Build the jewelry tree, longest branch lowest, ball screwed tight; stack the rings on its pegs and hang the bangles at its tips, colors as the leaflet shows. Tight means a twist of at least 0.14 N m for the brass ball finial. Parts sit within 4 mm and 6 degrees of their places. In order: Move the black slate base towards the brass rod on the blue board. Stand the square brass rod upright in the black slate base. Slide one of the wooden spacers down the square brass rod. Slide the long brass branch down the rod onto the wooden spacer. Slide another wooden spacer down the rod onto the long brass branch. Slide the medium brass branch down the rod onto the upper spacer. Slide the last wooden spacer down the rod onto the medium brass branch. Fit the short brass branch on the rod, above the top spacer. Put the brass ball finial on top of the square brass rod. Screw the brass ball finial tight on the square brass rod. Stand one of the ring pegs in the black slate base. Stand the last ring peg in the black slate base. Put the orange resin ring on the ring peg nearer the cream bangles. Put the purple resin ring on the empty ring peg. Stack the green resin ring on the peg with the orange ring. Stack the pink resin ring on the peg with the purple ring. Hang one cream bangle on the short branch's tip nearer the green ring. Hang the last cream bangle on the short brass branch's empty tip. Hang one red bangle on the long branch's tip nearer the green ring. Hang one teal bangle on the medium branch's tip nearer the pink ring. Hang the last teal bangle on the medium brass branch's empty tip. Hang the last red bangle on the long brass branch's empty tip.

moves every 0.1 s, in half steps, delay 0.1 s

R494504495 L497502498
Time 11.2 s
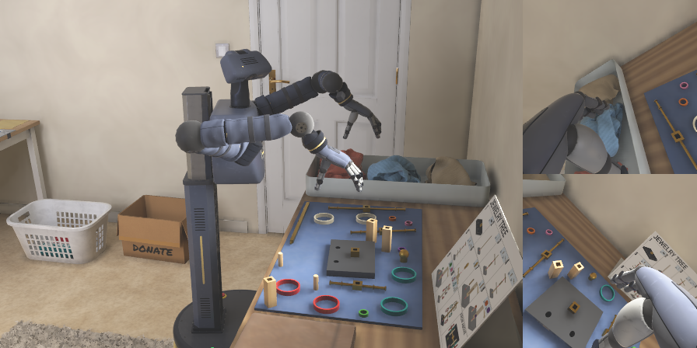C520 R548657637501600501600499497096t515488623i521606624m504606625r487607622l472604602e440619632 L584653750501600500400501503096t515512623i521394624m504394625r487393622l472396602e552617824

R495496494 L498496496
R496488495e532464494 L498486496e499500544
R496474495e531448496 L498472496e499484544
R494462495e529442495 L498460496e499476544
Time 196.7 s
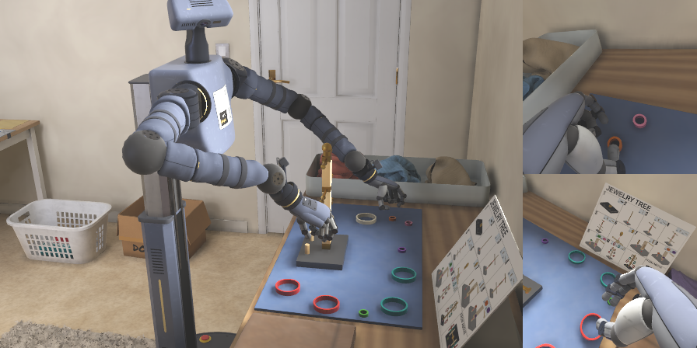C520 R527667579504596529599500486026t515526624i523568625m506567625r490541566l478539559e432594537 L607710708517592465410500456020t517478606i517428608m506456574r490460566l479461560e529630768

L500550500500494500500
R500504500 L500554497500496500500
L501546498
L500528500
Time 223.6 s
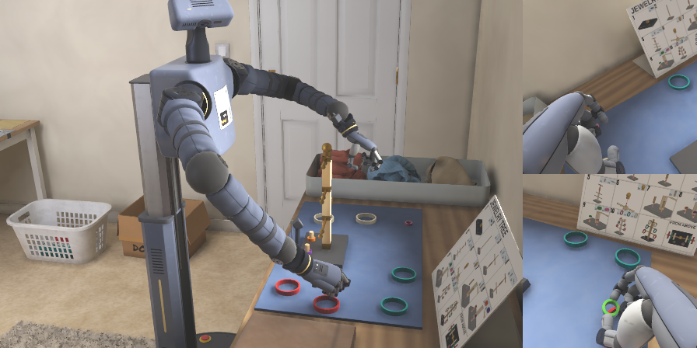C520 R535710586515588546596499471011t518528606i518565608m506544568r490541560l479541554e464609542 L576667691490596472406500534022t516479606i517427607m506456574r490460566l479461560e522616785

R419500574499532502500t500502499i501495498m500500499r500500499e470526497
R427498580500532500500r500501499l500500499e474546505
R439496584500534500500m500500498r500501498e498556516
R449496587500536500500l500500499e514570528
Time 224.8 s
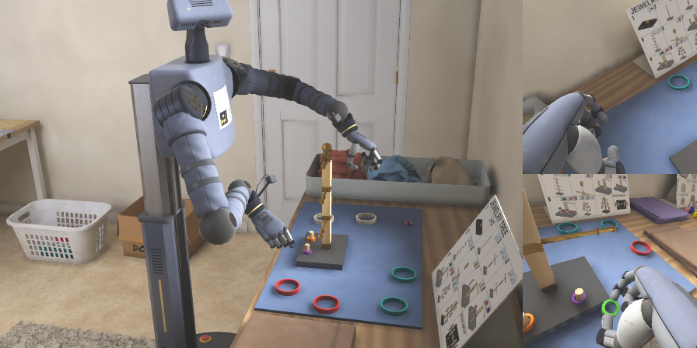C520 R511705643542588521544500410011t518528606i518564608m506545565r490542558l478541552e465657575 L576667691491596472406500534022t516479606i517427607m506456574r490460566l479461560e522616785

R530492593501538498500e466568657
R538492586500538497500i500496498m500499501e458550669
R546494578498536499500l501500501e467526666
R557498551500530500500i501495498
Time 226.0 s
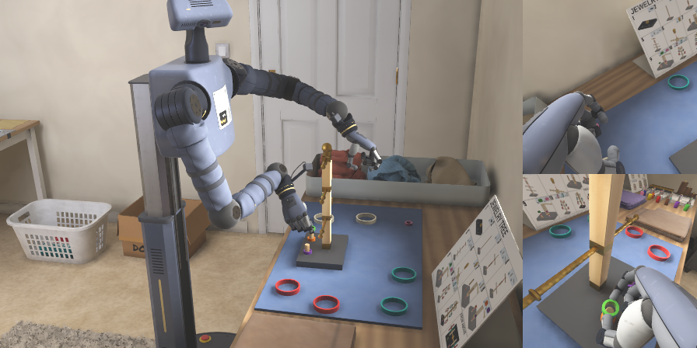C520 R532706666547588501502500400011t518529606i517565608m506544565r490542558l479541553e465671624 L576667691491596472406500534022t516479606i517427607m506456574r490460566l479461560e522616785

R500508500
R498514499497500498500e508496496
R497520500e513496492
R500526500e510496493
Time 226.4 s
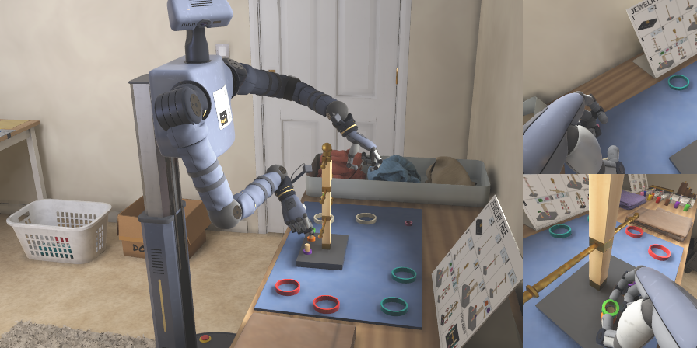C520 R532708665548588500502499400011t518528606i517565608m506544568r490542560l478541554e466670624 L576667691491596472406500534022t516479606i517427607m506456574r490460566l479461560e522616785

R500526500e505498496
R500522500
R500514500
hold
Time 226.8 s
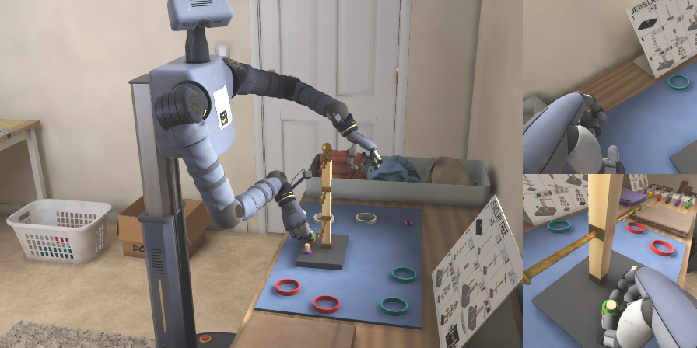C520 R532713665548588500502499400011t518528606i517565608m506544568r490542560l478541554e467670623 L576667691490596472406500534022t516479606i517427607m506456574r490460566l479461560e522616785

hold
hold
hold
Ri500498499 L518520503497494500500t500499500i500501500
Rt500501500i500499500 L535538507494486501500t501496499i501503499m500500499r500500499l500500498
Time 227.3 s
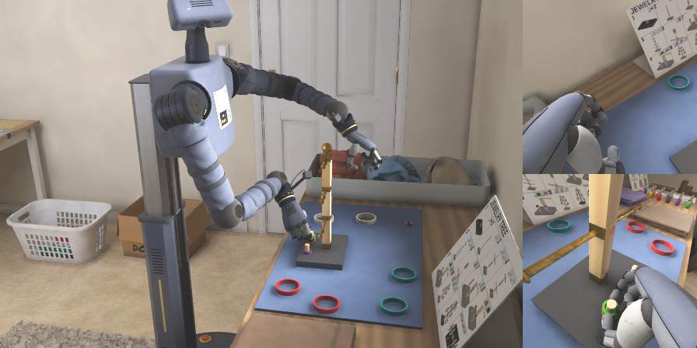C520 R532713665548588500502499400011t518528606i517565608m506544568r490542560l478541554e467670623 L576667691491596472406501533022t516479606i517427607m506456574r490460566l479461560e522616785

Rt500499500i500501500 L551554509493478502500t500498500i500501500m500500501r499500500l500500499
Rt500497500i500502500 L566562510492474501500t501500500l500501500
Rt500495501i500503499 L570568510491472498500m500500501r500500501l500500501
R498498499t499494500i499506499m500500501r500500501 L570570510491472498500t500501500
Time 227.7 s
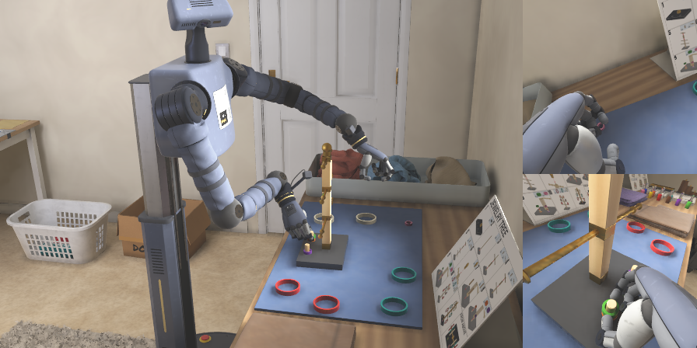C520 R532713665548588500502499400014t518527606i517567608m506544568r490542560l478541554e467670623 L589679693495594465401501517020t517477606i517429607m506456575r490460566l479461559e523622781

R492478494500496500500t499495500i499506500m500500503r500500502l500500502 L570570510490472500500
R482460484499492502500i499504500m500500505 L570570510490470500500e513534457
R467464455498482503500m500500505r500500502e459512441 L570570510491470498500
R452480424498470503500r500500502l500500502e418518413 L567568511493472500500
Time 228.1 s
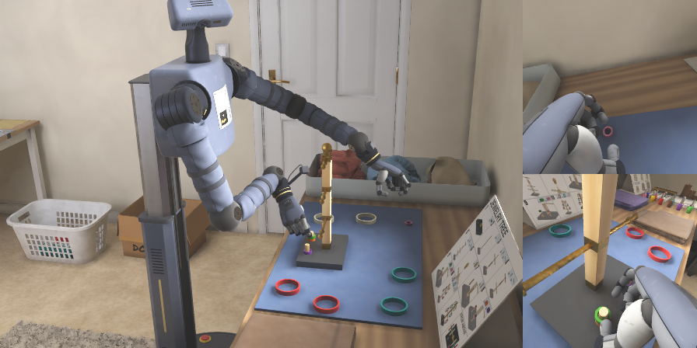C520 R529707663547588502507499400022t517521607i516573608m506543571r490542562l478541556e466670620 L605694695502591458400501495020t517478606i517429607m506456575r490460566l479461560e525631773

R446494409498464503500e397510397 L557560508493476500500
R446500406498464503500m500500501r500500502e389496398 L546552505494480498500
R446504409498464503500l500499501e387480401 L531544506496486499500
R449506411496462505500r500499501e392464401 L518534503498492499500
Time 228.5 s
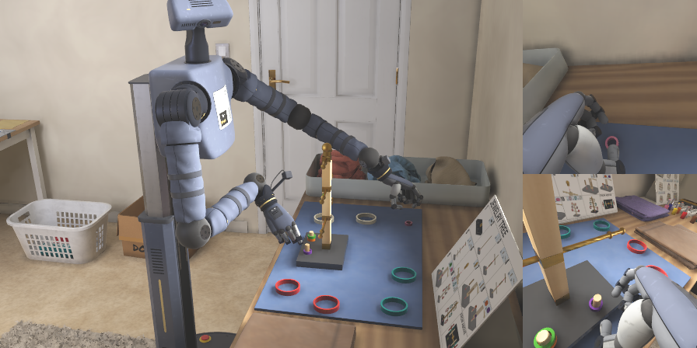C520 R517705644542590513534498406022t517521607i516573608m506544574r490542564l478541558e445672599 L616706696509589454402500480020t517478606i517429607m506456575r490460566l479461560e528638761

R451506413496462505500r500499501e415444388 L509518502
R448504413498464503500l501499501e441422372
R449504411498464503500r500499501
R451506413498462503500 L501504498500498500500
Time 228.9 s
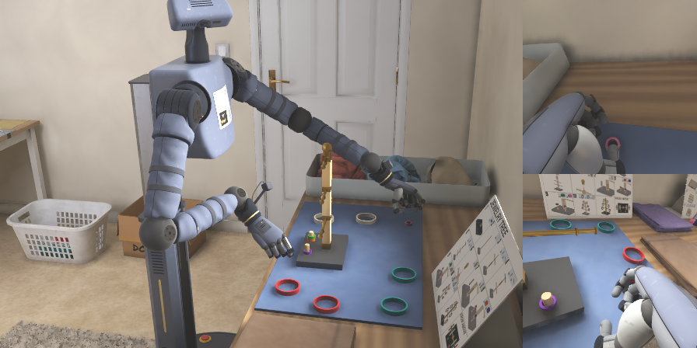C520 R506706625534591522559498419022t517521606i516573608m506544574r490541565l478539559e426660574 L618709697511588454403500477020t517478606i517429607m506456575r490460566l479461560e528640757

R451504413498462503500
R449502411498464506500
R453496409498464506500
R464484408496464505500
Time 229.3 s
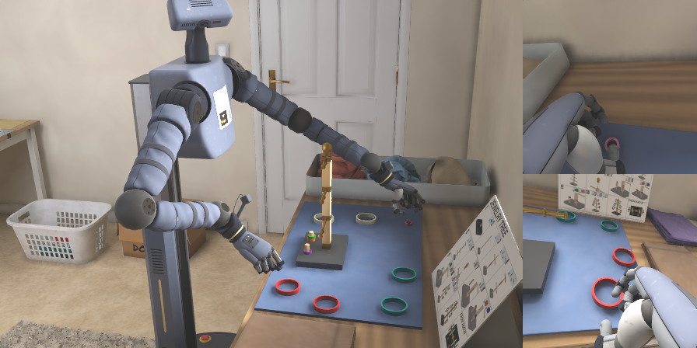C520 R494706605523593529580499439022t517521606i516573608m506544574r490540566l479539559e420633550 L618710697511588454403500477020t517478606i517429607m506456575r490460566l479461560e528640757

R486462412498466503500
R506440419498470503500
R522426429496474502500
R530420435496478502500
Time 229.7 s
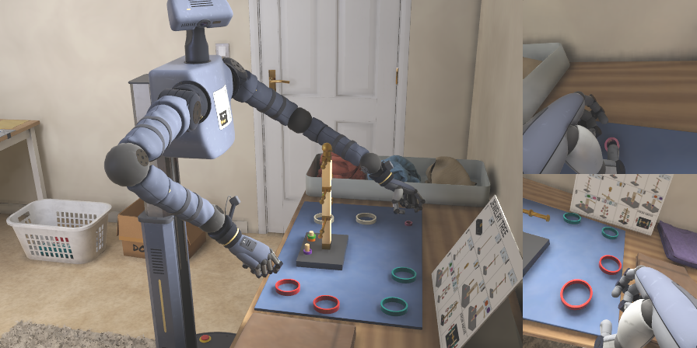C520 R492696586513594530592500461022t517521606i516573608m506544574r490540566l479539559e421601539 L618710697511588454403500477020t517478606i517429607m506456575r490460566l479461560e528640757

R533418437497478500500e516374505
R533420437497480500500e525378514
R531428443499480502500e521392519
R530434450499482502500e511416521
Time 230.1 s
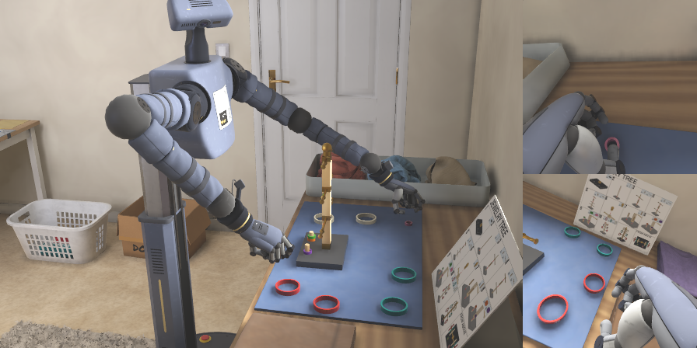C520 R499677572508595530597500476022t517521606i516573608m506544574r490540566l479539559e425575540 L618710697511588454403500477020t517478606i517429607m506456575r490460566l479461560e528640757

R521450459497486500500e498444519
R515464471497492500500
R506482485500496500500
hold
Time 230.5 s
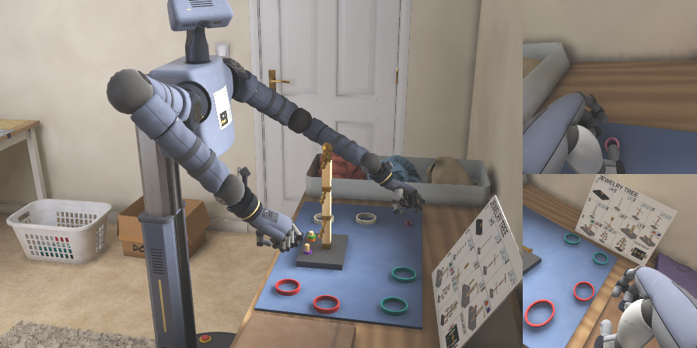C520 R503667565504596529599500485022t517521606i516573608m506544574r490540566l479539559e427563543 L618710697511588454403500477020t517478606i517429607m506456575r490460566l479461560e528640757

hold
hold
hold
hold
R500502503
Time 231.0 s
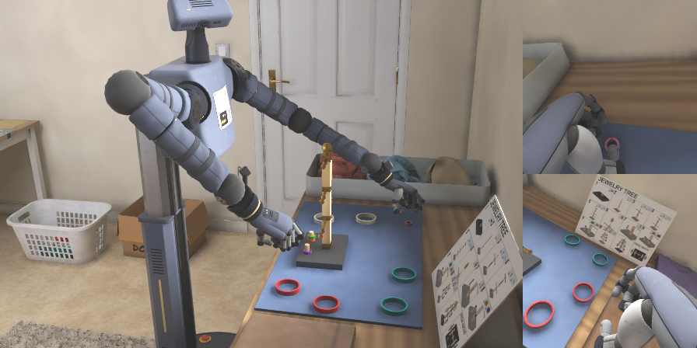C520 R503667564504596529599500486022t517521606i516573608m506544574r490540566l479539559e426563543 L618710697511588454403500477020t517478606i517429607m506456575r490460566l479461560e528640757

hold
L500502500
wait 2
L500526500
L500550500500502500500
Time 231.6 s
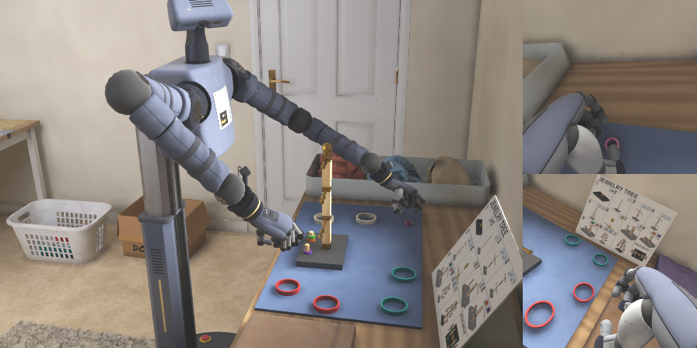C520 R503667565504595529599500486022t517521606i516573608m506544574r490540566l479539559e426563543 L618710697511588454403500477020t517478606i517429607m506456575r490460566l479461560e528640757

R500504500 L500556500
L502546501
L499526502
L499510502
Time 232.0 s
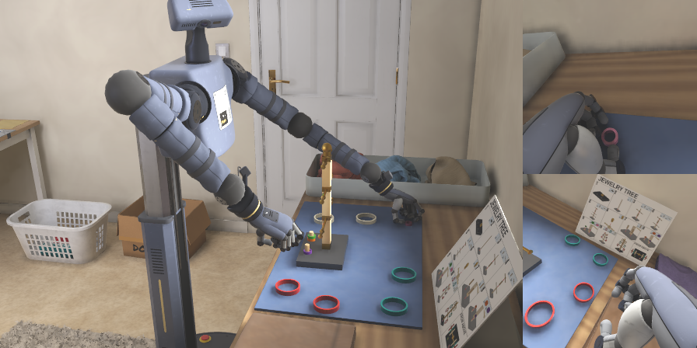C520 R503667565504596529599500486022t517521606i516573608m506544574r490540566l479539559e426563543 L618720697510588454403500478020t517478606i517429607m506456575r490460566l479461560e528644751

hold
Lt500496500i500504500
Lt500495500
Li500504500
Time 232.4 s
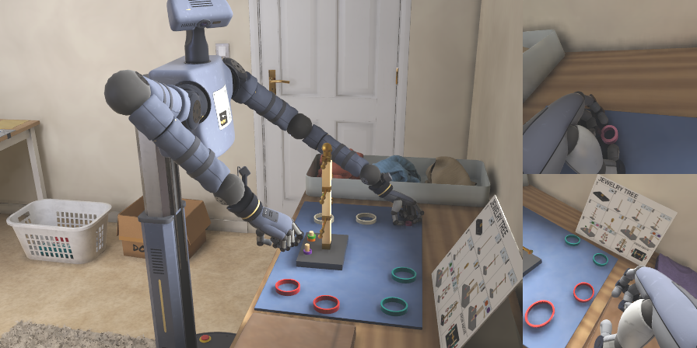C520 R503667565504596529599500486022t517521606i516573608m506544574r490540566l479539559e426563543 L618720697511588454403500477020t517477606i517429607m506456575r490460566l479461560e527644751

Li501504500
Li501504500
Lt500498500i501504500
Li500502500
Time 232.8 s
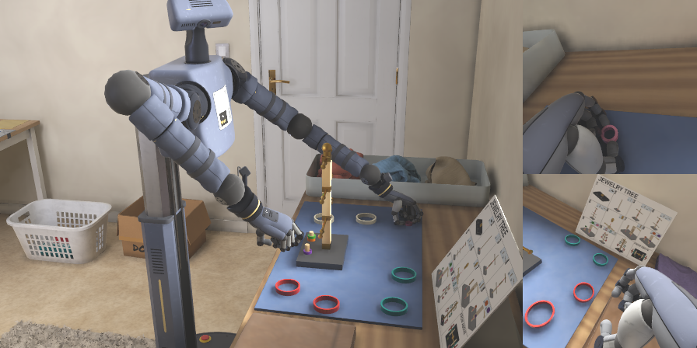C520 R503667565504595529599500486022t517521606i516573608m506544574r490540566l479539559e426563543 L618721697510588454403500477013t518473606i518434607m506457575r490460566l479461560e527644751

Lt499500500m500500499r500500499
Lt500498499i500503499m500500497r500500497l500500497
Ll501500497
Lt500497499i500504499m500500497r500500497
Li500503500m500500497r500500497l501500498
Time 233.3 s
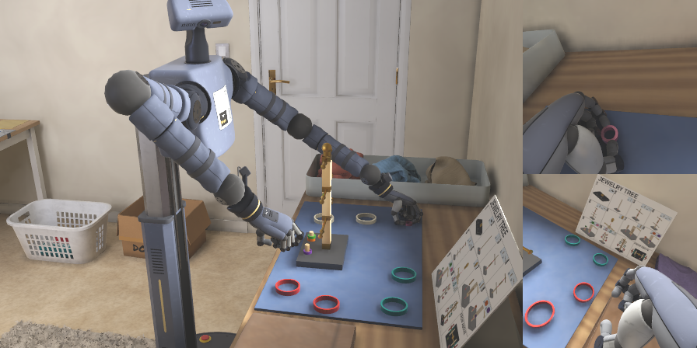C520 R503667565504595529599500486022t517521606i516573608m506544574r490540566l479539559e426563543 L618721697511588454403500477011t518472606i518436607m506456572r490460563l479461557e527644751

Li500503499m500500497
L500500500t500499500m500500497r500499498l500499498
L498478499
L488456499500498500500
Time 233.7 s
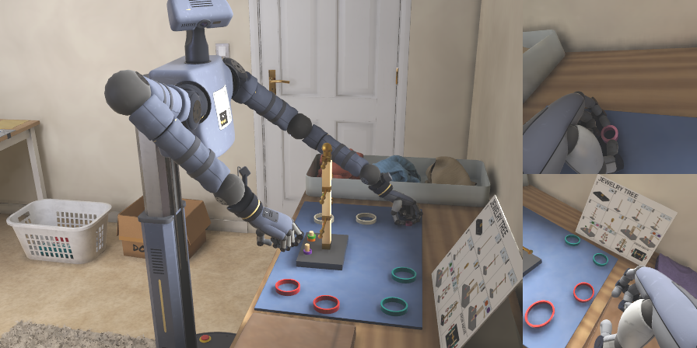C520 R503667565504595529599500486022t517521606i516573608m506544574r490540566l479539559e426563543 L618720697510588454403500477011t518471606i517436608m506456568r490460561l479460555e527644751

L455454503
L421462505500496500500t499499499e458498579
L405470506500494500500e450500575
L398480505500494500500e448502566
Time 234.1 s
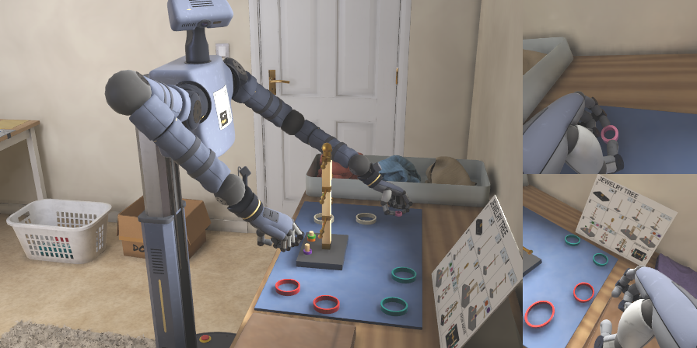C520 R503667565504595529599500486022t517521606i516573608m506544574r490540566l479539559e426563543 L609711697512588455403500475011t518472607i518436608m506456568r490459560l479460554e522643763

L396486504499494502500t500498499i501504498e448502559
L396486504499494502500m500499499r499499499l500500499e450498553
L396486504499494502500t500497499i501505498m500499498r499499498e452496547
L398484503500494500500l500499498e454496541
